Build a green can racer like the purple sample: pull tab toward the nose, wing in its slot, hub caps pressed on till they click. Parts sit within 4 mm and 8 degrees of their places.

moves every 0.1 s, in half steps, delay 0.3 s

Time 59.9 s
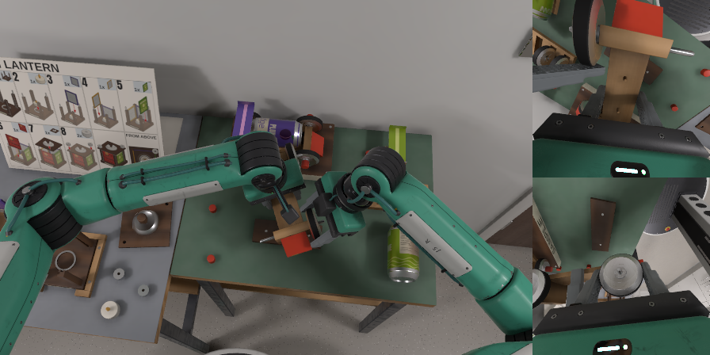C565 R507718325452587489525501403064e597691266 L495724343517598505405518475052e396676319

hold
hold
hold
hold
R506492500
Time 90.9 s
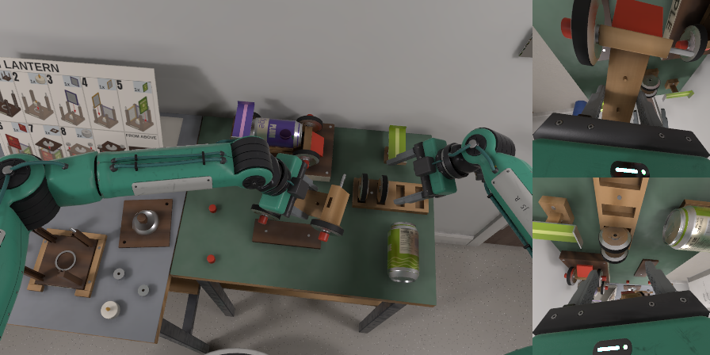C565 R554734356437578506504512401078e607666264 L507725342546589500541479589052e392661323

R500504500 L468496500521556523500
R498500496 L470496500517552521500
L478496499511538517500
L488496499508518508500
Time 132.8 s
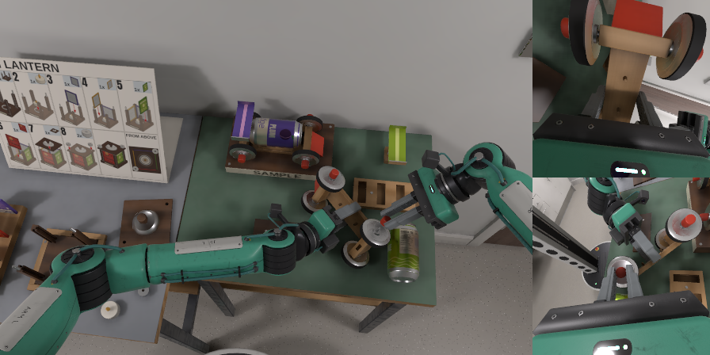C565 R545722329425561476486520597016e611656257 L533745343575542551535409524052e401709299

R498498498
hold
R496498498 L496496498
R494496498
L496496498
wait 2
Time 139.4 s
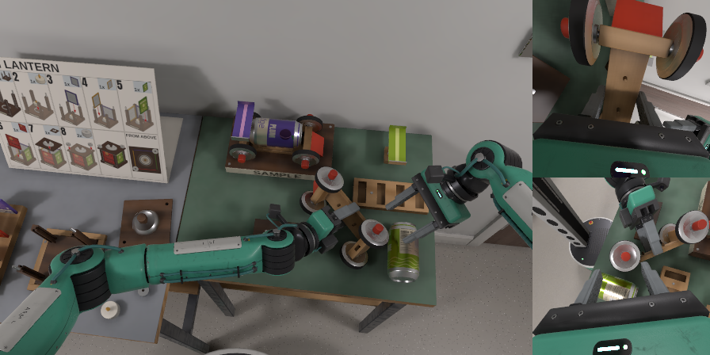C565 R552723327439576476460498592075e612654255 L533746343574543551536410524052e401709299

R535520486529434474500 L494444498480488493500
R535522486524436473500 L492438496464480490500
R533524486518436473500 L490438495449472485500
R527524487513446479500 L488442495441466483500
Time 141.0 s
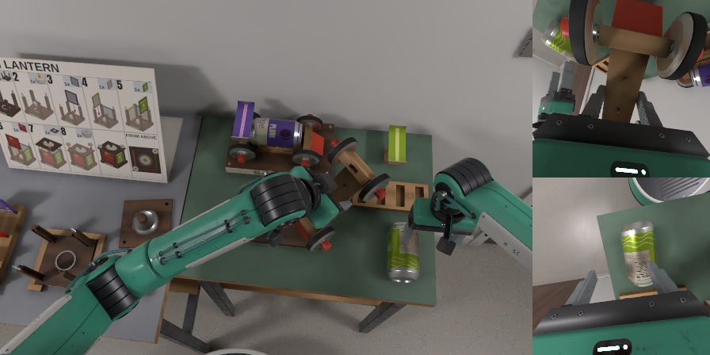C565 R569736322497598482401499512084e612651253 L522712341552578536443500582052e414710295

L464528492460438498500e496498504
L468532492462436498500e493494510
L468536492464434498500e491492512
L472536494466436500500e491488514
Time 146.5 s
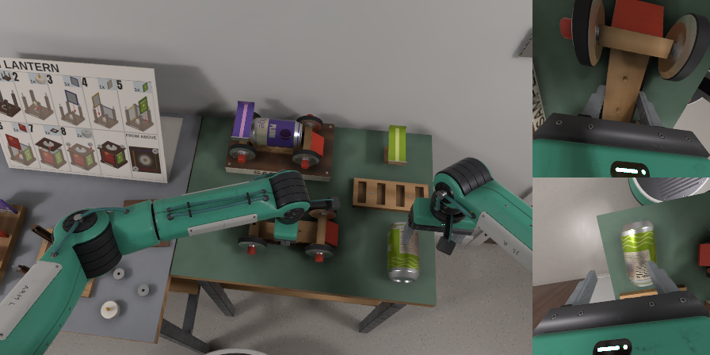C565 R569736322497598482401499512084e612651253 L496757337497600500488499401052e409691310

hold
hold
L498498498500500500515
hold
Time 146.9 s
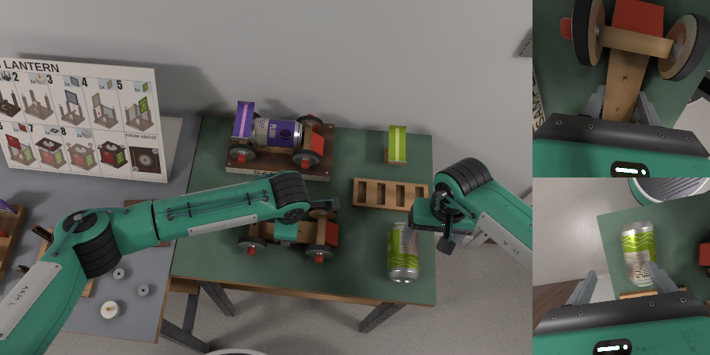C565 R569736322497598482401499512084e612651253 L496757337497600500488499401052e409691310

hold
hold
R496496498 L498496498
R490494495 L498484498
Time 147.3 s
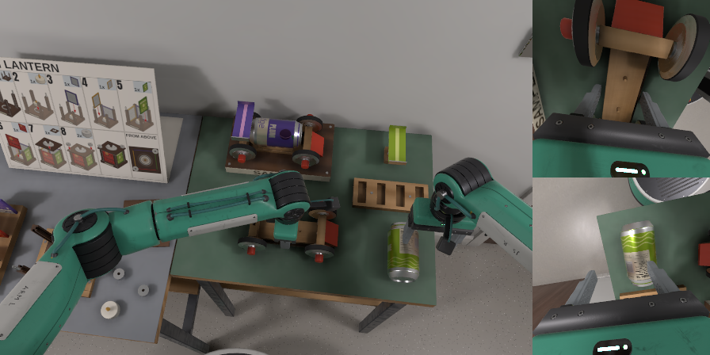C565 R569736322497598482401499512084e612651253 L496757337497600500488499401067e409691310

R482494493 L498468498
R468500490 L498448498
R459510488 L496432496e495470518
R462518490 L488426493500500498500e485468519
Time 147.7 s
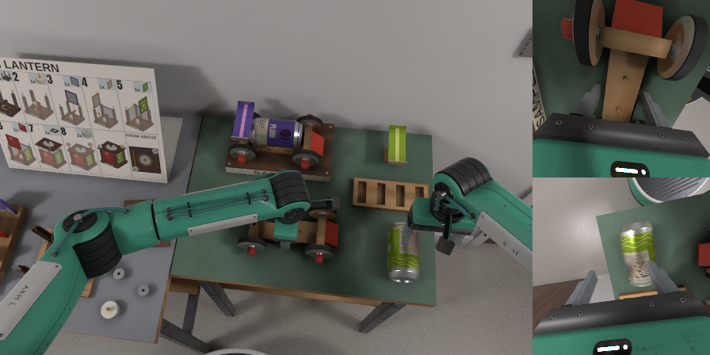C565 R569735322497598482401499512084e612651253 L496756337497600500488499401067e409690311

R472520492 L479424489498500496500e469476516
R482514495 L463426478499500490500e445486515
R492506496 L450432467499500484500e421498510
L436438460497498480500e406506503
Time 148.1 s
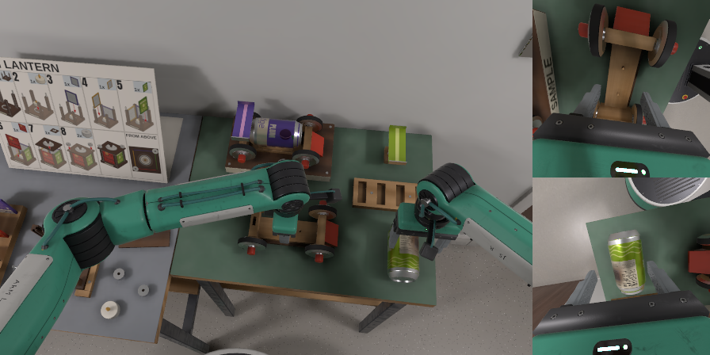C565 R561738320497598482401499512084e612654255 L496742337498600500488500401067e406685314

R498498498 L428444456497498478500
L422450454497498478500
L420452454495498478500
L420456456495500478500
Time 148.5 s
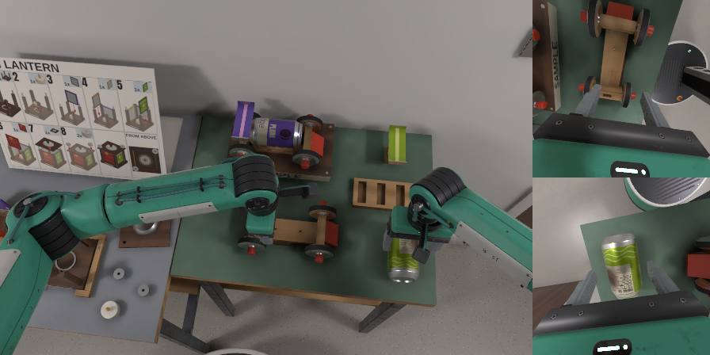C565 R560740319497598482401499512084e611656256 L486727331509600499489500401067e389684316

L420460456497500478500e394510464
L420462456497498480500
L418464457497498480500
L416468459497500480500
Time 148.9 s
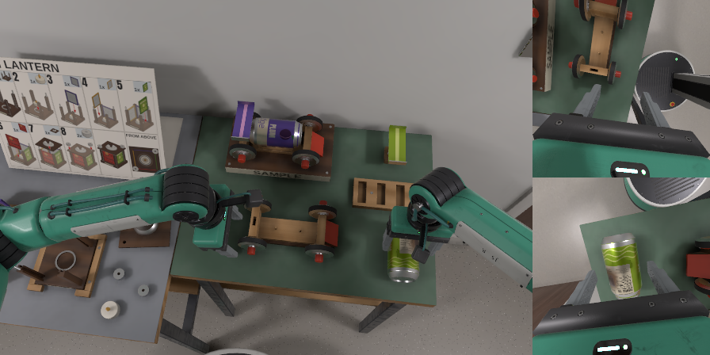C565 R559740319497598482401499512084e611656256 L469717321526596498490500401067e365688311

L418472463497500482500
L427478472497500488500
L441486479
L465494488498500498500
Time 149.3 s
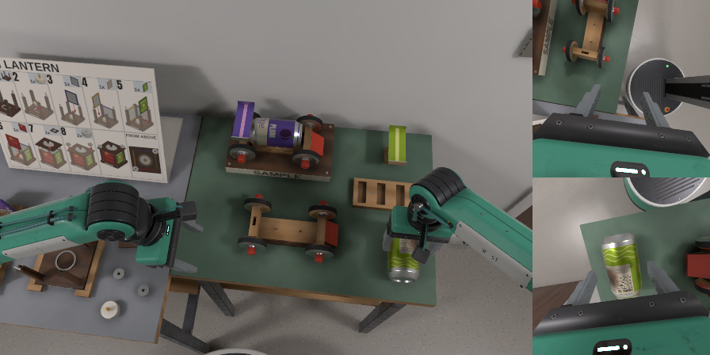C565 R559740319497598482401499512084e611656256 L451709312541591497491501400067e342689300

L484498495
hold
hold
hold
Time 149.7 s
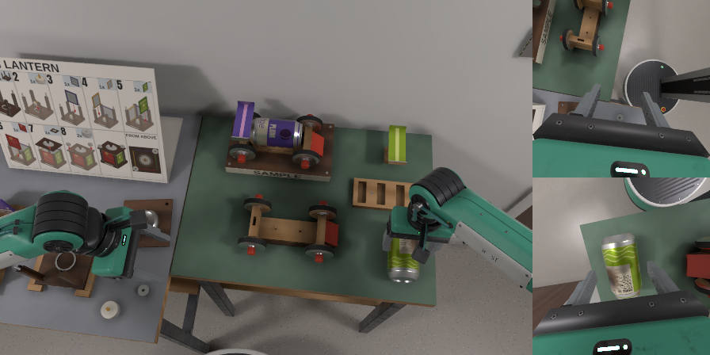C565 R559740319497598482401499512084e611656256 L439705307547588496491500400067e328688290

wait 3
L498500498
hold
hold
R498500498
R498510498
R496524500502498500500
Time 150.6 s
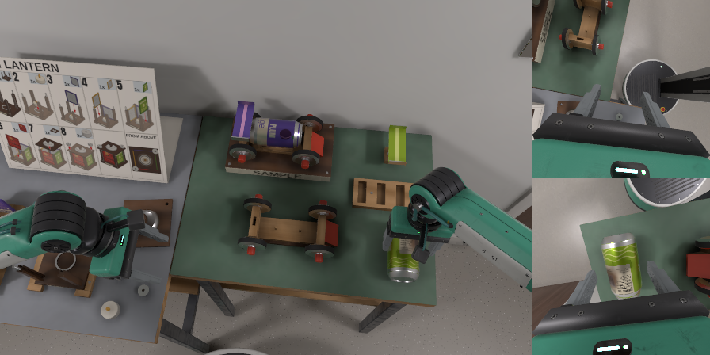C565 R559740319497598482401499512084e611656256 L438706307547588496491500400067e328688289

R496536500
R498542500
R498540500
R498532500
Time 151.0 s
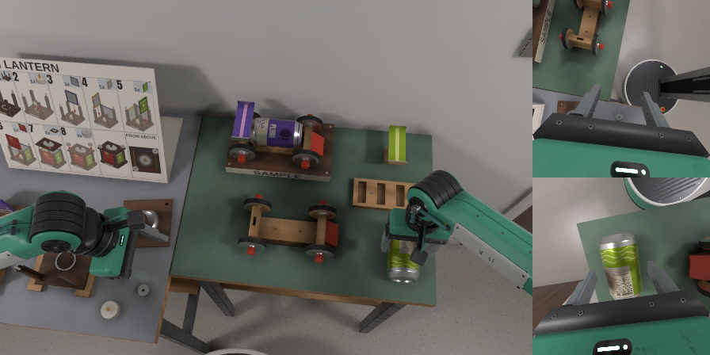C565 R559744320497599483401499511084e611657256 L438706307547588496491500400067e328688289

R498518498
R498508498
hold
hold
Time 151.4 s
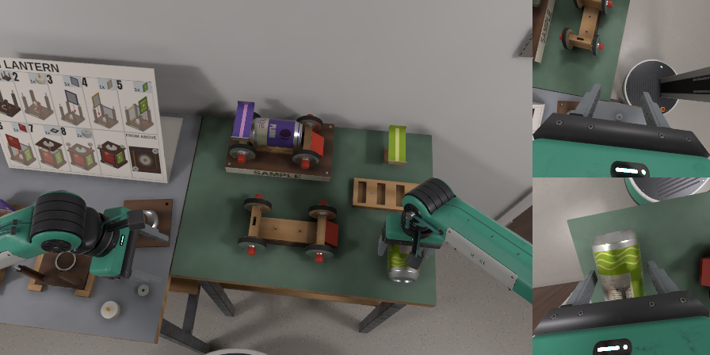C565 R559752320497598483401499512084e610662258 L438706307547588496491500400067e328688289

R498498498500500500460
R498498498500500500460
R498498498500500500460
R498498498500500500460
R498498498500500500490
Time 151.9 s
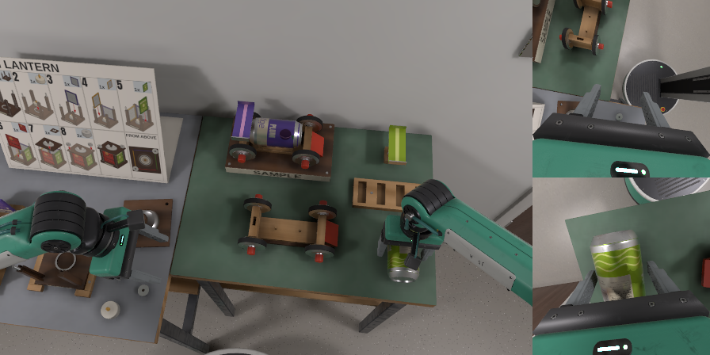C565 R559753320497599483401499512084e610662258 L438706307547588496491500400067e328688289

R498498498500500500490
R500498498500500500490
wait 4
R498484498
R494468498500502500500
R482450501502510500500
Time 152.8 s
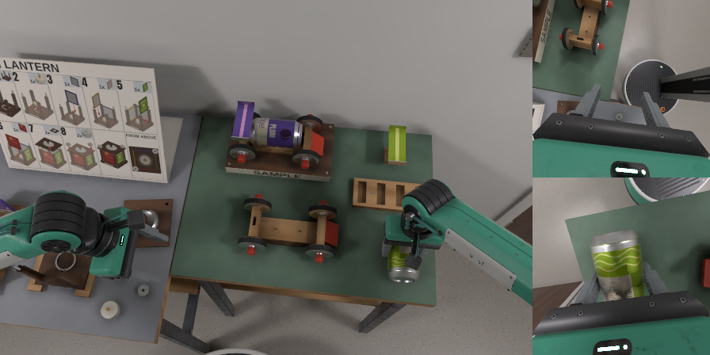C565 R559753320497598483401499512064e610662258 L438706307547588496491500400067e328688289

R466438506502522498500
R441438513502540498500
R421446518504556498500
R409454523504568498500
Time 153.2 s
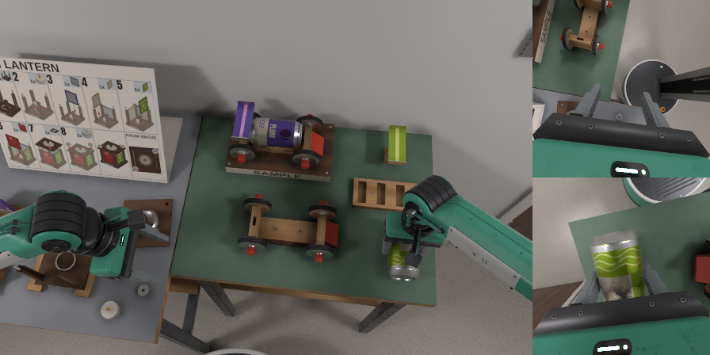C565 R558747320496599484401499515064e610660257 L438706307547588496491500400067e328688289

R405464523504572500500
R400474525504574500500
R397480524502574502500
R395486524500576504500
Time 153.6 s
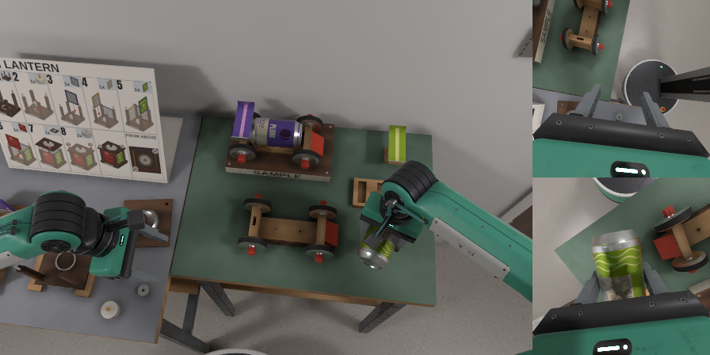C565 R542735324492599488415500552064e608664262 L438706307547588496491500400067e328688289

R397496524500574504500
R397510524500572504500
R403522523500568504500
R421538518500552504500
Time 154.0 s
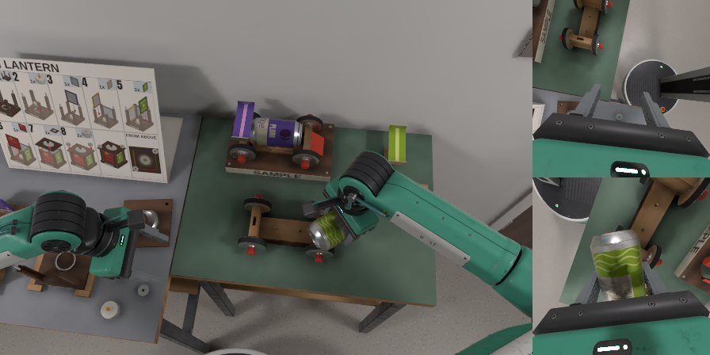C565 R520731330486599495457499590064e600677274 L438706307547588496491500400067e328688289

R445548511500534504500
R470538504500518504500
R488520501
R498506500
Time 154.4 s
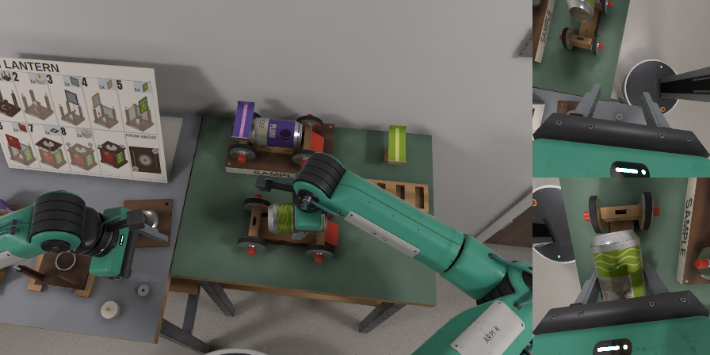C565 R499736335483598501503500600064e587691284 L438706307547588496491500400067e328688289

hold
hold
L498498498
hold
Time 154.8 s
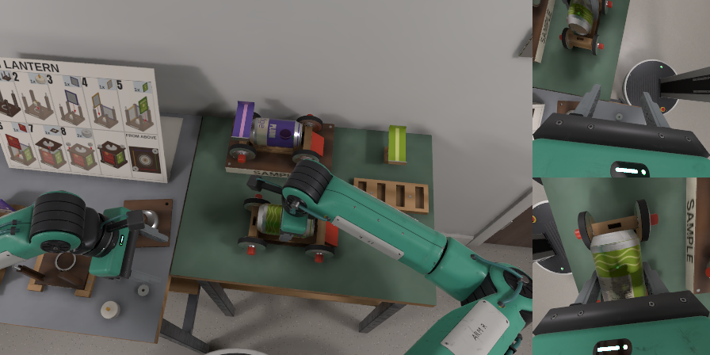C565 R495742336481598502511500599064e584695284 L438706307547588496491500400067e328688289

R500500498
R500504498500500498500
R502508496
R502508496
R502508496
R502510498500498498500
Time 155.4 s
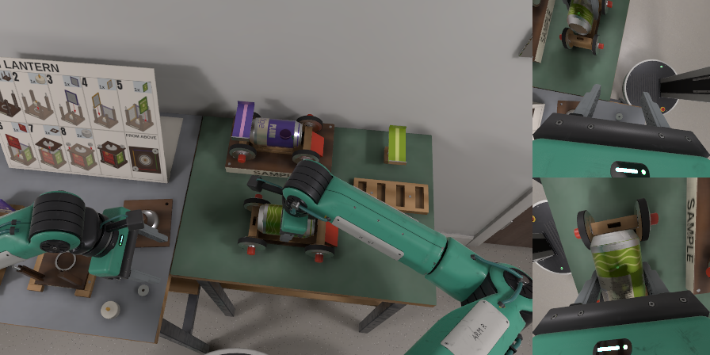C565 R495742336482598502511500599064e584695284 L438706307547588496491500400067e327688289

R500510498
R500508498
R500508498
R500498498
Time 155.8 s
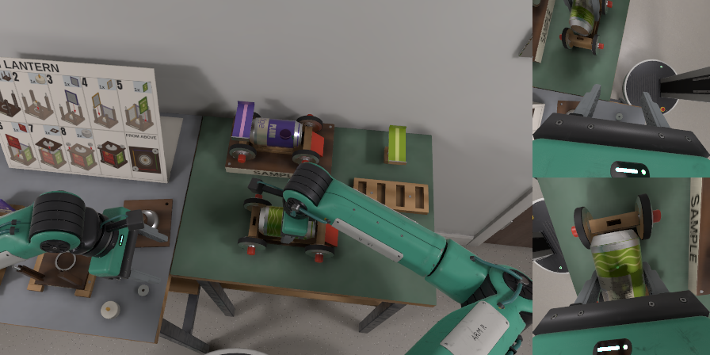C565 R496745336482598502511500599064e584696284 L438706307547588496491500400067e327688289

hold
hold
hold
hold
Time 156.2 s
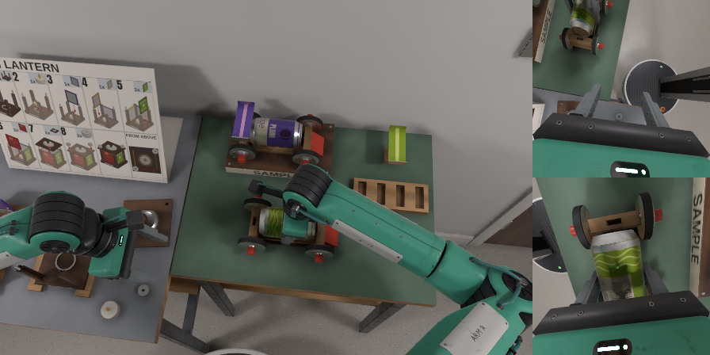C565 R496746335482598502510500599064e584696283 L438705307547588496491500400067e327688289

hold
hold
R500500498
R500502498
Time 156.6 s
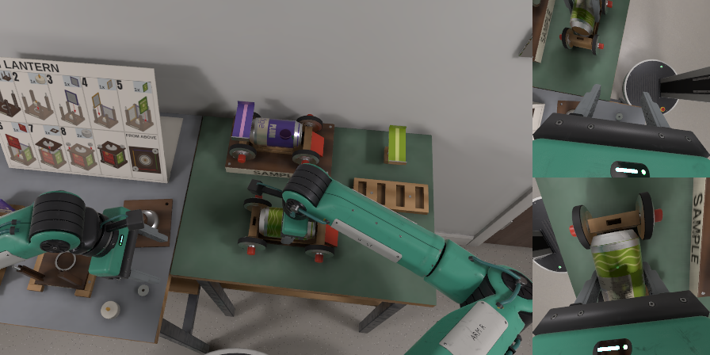C565 R496746336483598502510500599064e584696284 L438706307547588496491500400067e327688289

R500504498
R500506498
hold
hold
R498504500
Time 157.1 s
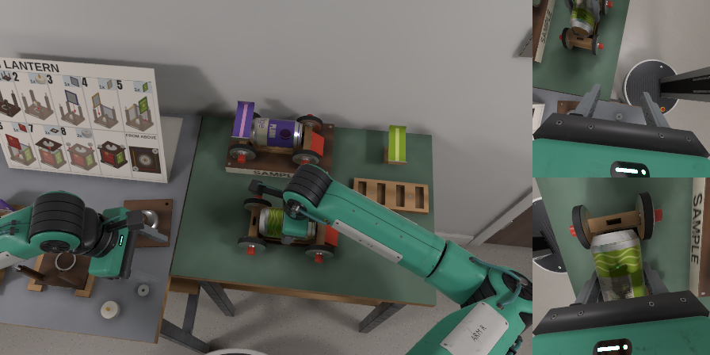C565 R496746336482598502510500599064e584696283 L438705307547588496491500400067e327688289

R500504498
R502504498
R500504496
hold
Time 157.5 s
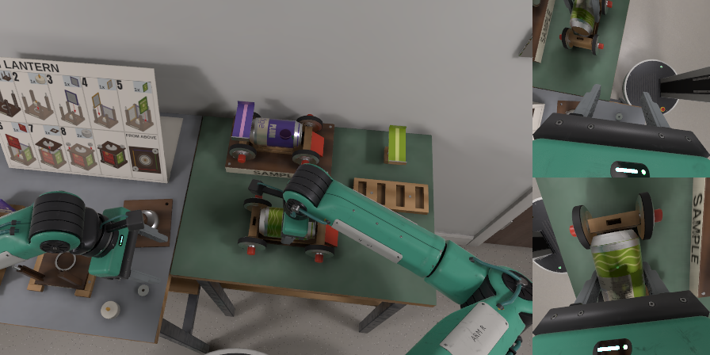C565 R496746336482598502510500599064e584696283 L438706307547588496491500400067e327688289

R498506494
R498506496
R498504498
R496504498
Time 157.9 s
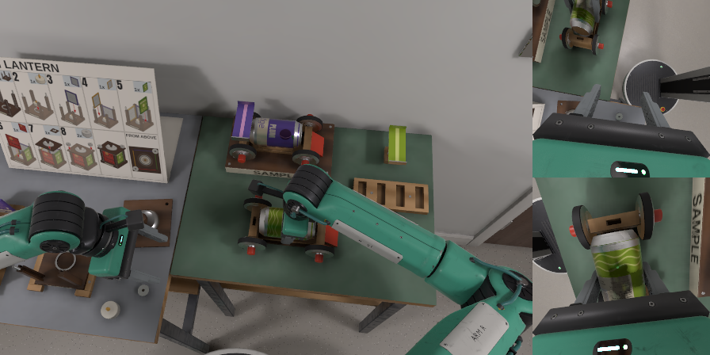C565 R496746336482598502511499599064e584696283 L438706307547588496491500400067e327688289

hold
R500506500
hold
R502504500
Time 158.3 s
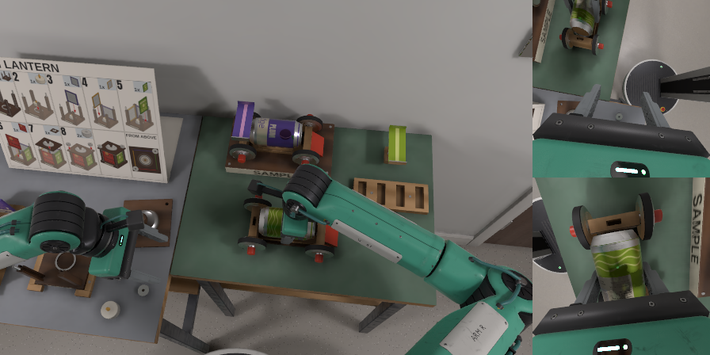C565 R496746336482598502511500599064e584696283 L438706307547588496491500400067e327688289

R504504500
R506504500
R502502496
R498500496
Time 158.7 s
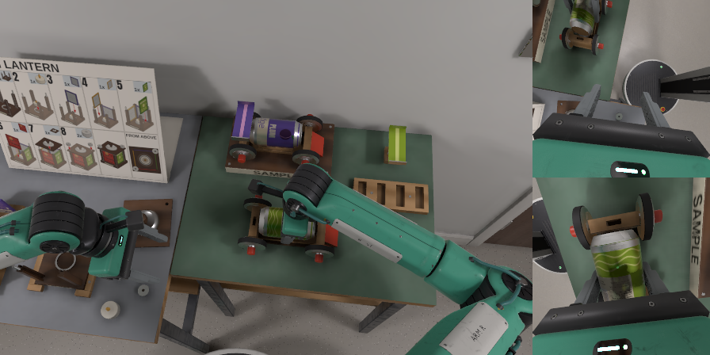C565 R496746336482598502510500599064e584696283 L438706307547588496491500400067e327688289

R496502496
R498504498
R498506498
R498506498
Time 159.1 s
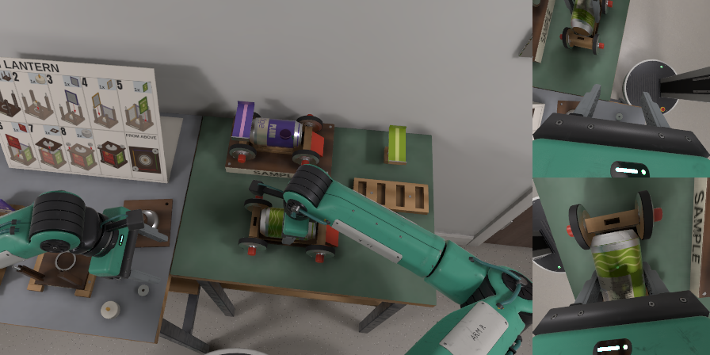C565 R496747336483598502511500599064e584696283 L438705307547588496491500400067e327688289

R500506498
R500508498500500500500
hold
R500508498500500500500
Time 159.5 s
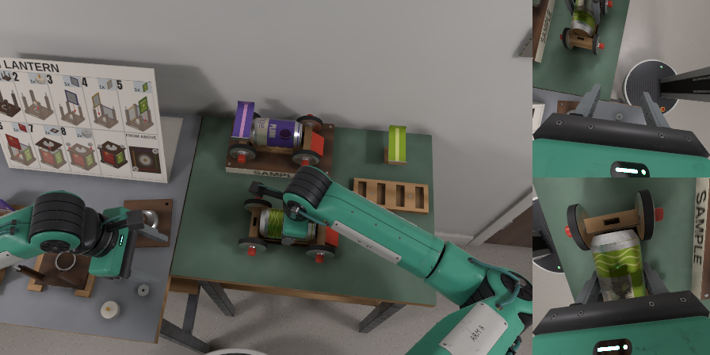C565 R496748336482598502511500599064e584696283 L438705307547588496491500400067e327688289

hold
hold
R500506498
hold
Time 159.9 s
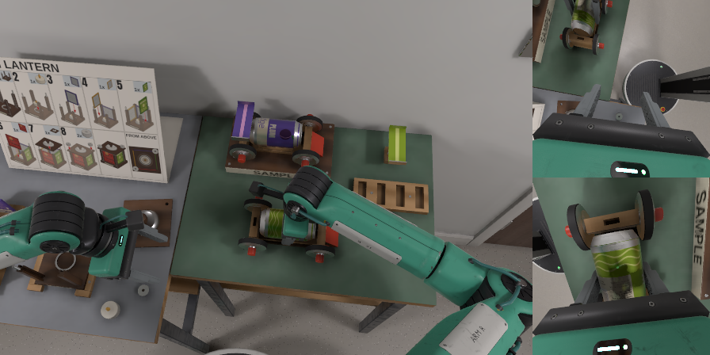C565 R496748336482598502511500599064e584696283 L438706307547588496491500400067e327688289

R500498498
hold
hold
hold
hold
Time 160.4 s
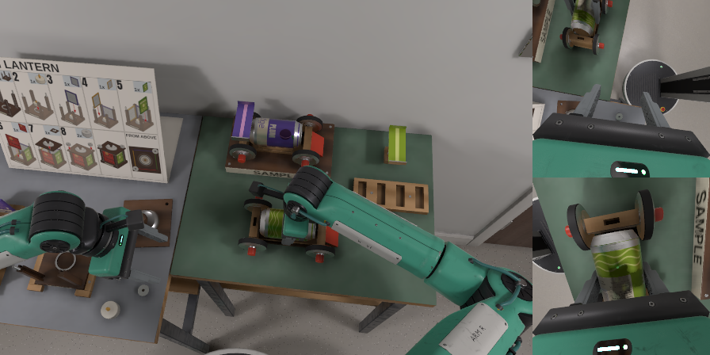C565 R496748336482598502511500599064e584696283 L438706307547588496491500400067e327688289

R500498498500500500520
hold
hold
hold
R498494498
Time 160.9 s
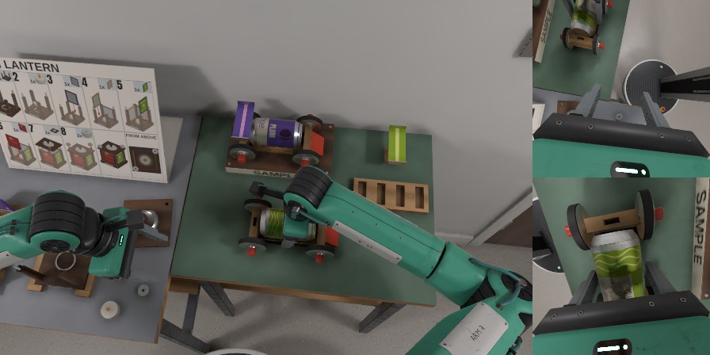C565 R496748336482598502511500599084e584696283 L438705307547588496491500400067e327688289

R500482498
R502464500
R504448500
R512442503
R525440511500500502500
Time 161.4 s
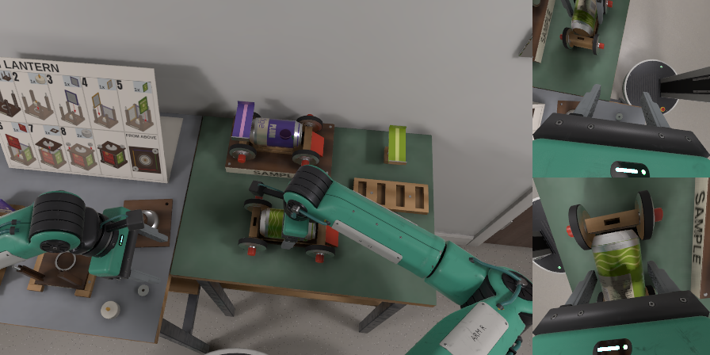C565 R496746336482598502510500599084e584696283 L438706307547588496491500400067e327688289

R543448524500500506524
R562460539501500510500
R575472548501500512500
R581484551501500512500
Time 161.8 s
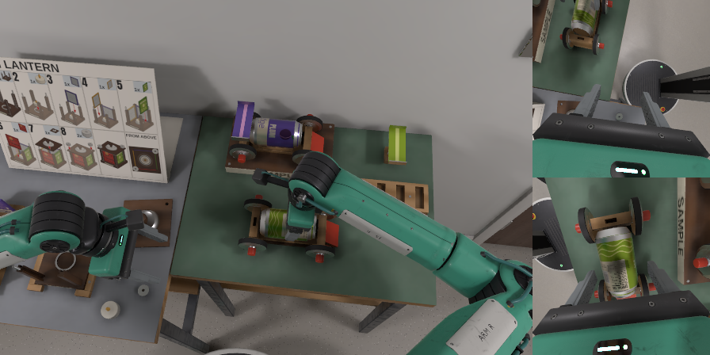C565 R500734337482598502511500599084e587691284 L438706307547588496491500400067e327688289

R583492555501502512500
R585496557503502512500
R585498557503500512500
R583502557501500514500
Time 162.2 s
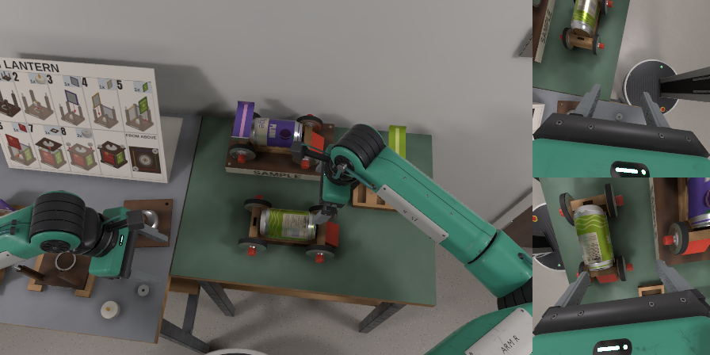C565 R515728348473596503510500599108e595683279 L438705307547588496491500400067e327688289

R581506555501502514500
R583508557503502512500
R577512556503500510500
R573518556501500510500
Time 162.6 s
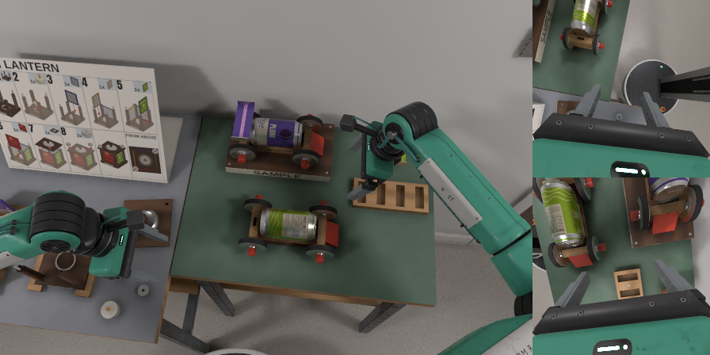C565 R534729361463593503511501599108e598679276 L438705307547588496491500400067e327688289

R563526552502500508500
R552530545502500504500
R536526532
R515514517500502500500
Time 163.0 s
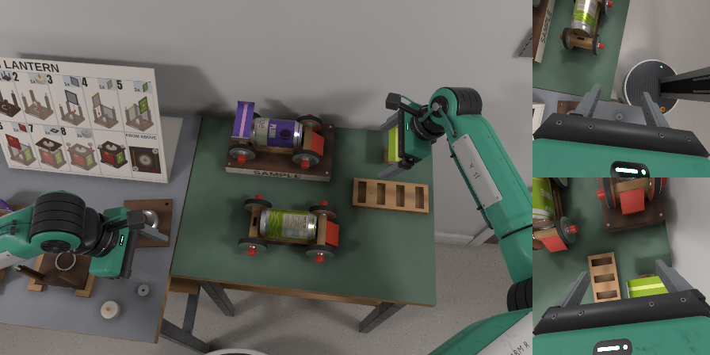C565 R552732375455589505511501599108e595681280 L438705307547588496491500400067e327688289

R504506504
hold
R498498498
hold
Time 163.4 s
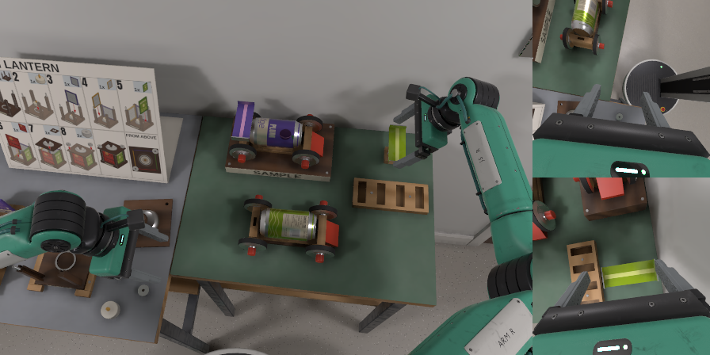C565 R560738383452588505512501599108e590683286 L438706307547588496491500400067e327688289

hold
R500502502502498498500
R502506504
R502512504
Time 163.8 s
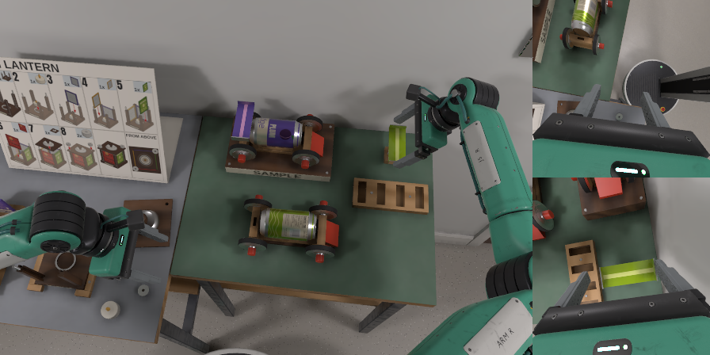C565 R561738383452588505512501599108e590683286 L438706307547588496491500400067e327688289

R502518504502500498500
R498522502
R498524500
R498518498
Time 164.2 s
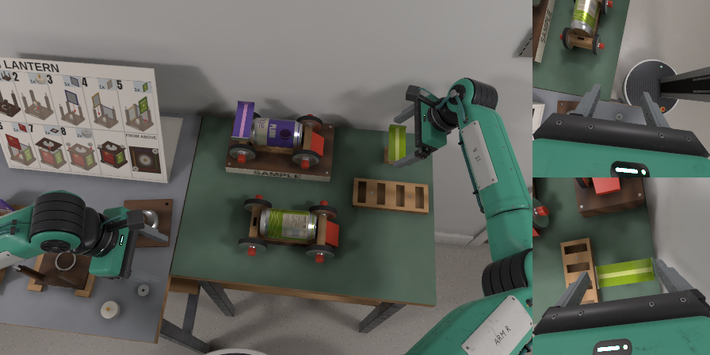C565 R561741384453588506511499599108e589683287 L438706307547588496491500400067e327688289

R498510496
hold
hold
R500498498500500500460
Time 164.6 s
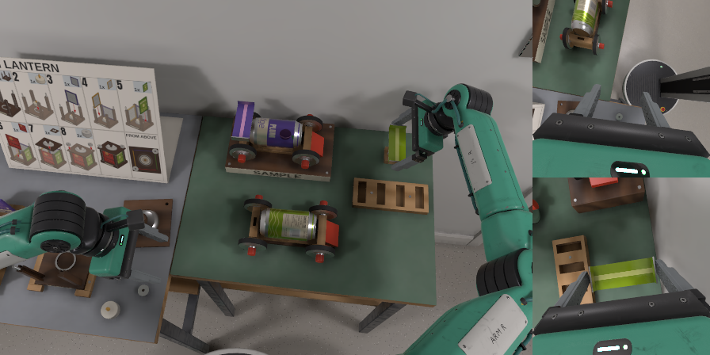C565 R561746385453588506511499599108e588685288 L438706307547588496491500400067e327688289

R500498498500500500460
R498496498500500500460
R498496498500500500490
R498498498500500500490
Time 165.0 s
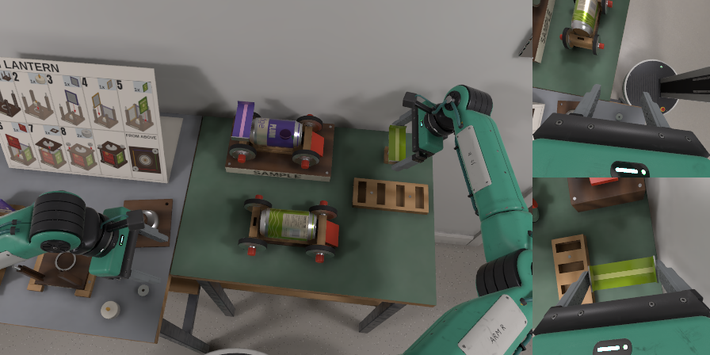C565 R561746385453588506511499599099e588686288 L438706307547588496491500400067e327688289

R498498498500500500490
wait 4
R498488498
R496478496
R492464492
R487452485
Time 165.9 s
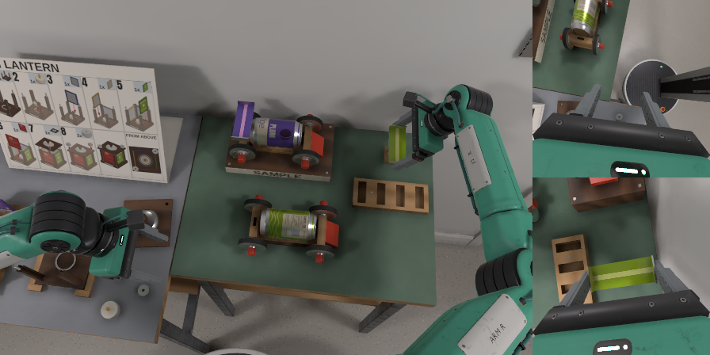C565 R561746385453588506511499599099e588686288 L438706307547588496491500400067e327688289

R468446468
R450448455
R433454444
R423460440
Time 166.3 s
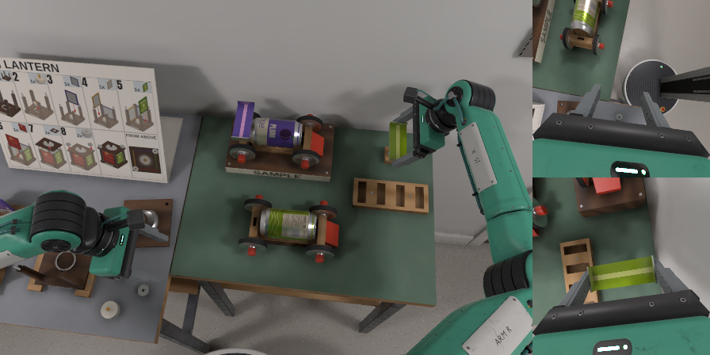C565 R560739383453588506511499599099e590683286 L438706307547588496491500400067e327688289

R419466439
R415470439
R413472441
R413476441
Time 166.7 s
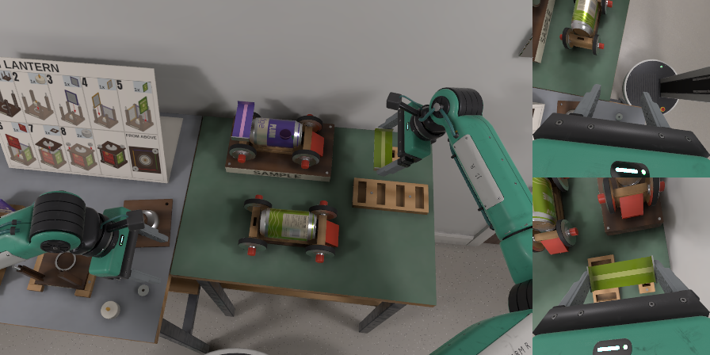C565 R547729372454588506511499599099e597679278 L438706307547588496491500400067e327688289

R411478441
R409480443
R407484443
R407486445
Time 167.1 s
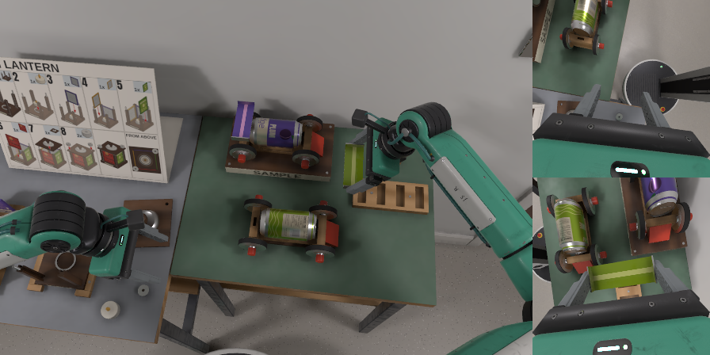C565 R531724360453588506511499599099e600678273 L438706307547588496491500400067e327688289

R409488449498500502500e473534523
R407492451
R412498459
R424502470
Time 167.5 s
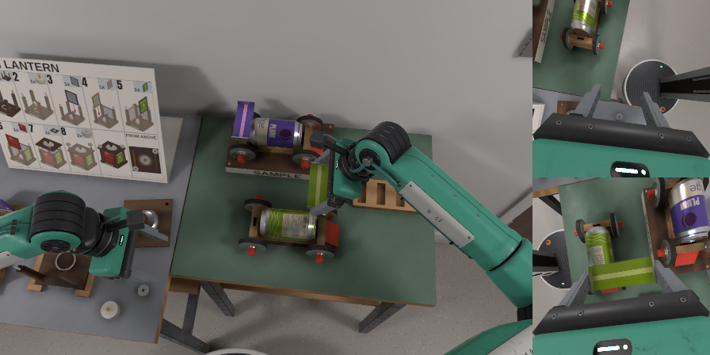C565 R509720346453588506511499599099e598680275 L438706307547588496491500400067e327688289

R449504481
R474502491
R490500495
hold
